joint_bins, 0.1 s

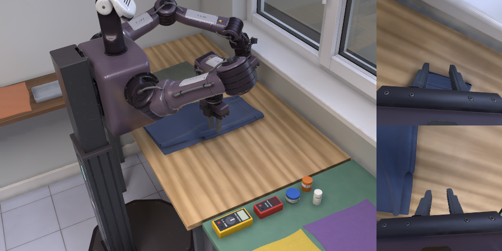R joints 127 45 -124 137 -68 12 -17, 334 -167 132, 0 0 -100, 25 -97 0, 30. L joints 104 8 -119 61 -61 12 -18, 668 63 120, 29 -3 -96, 24 -97 10, 40. Torso joints 651. Base. Camera -310 -1275 1136, 34 71 -61, 87 -48 -8

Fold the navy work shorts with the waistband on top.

126 126 128 123 128 129 132 76 127 127 129 126 126 129 132 93 128 128 128 128
